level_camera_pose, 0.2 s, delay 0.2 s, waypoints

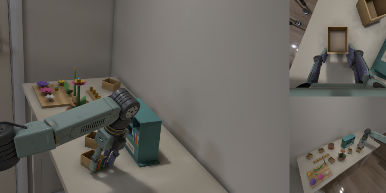R -81 715 1139, -25 94 23, 68 0 73, 53. Base. Camera 746, 3 39 92, 100 -8 0
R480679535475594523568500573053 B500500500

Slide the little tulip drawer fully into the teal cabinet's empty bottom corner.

R479670537479594527578500562046
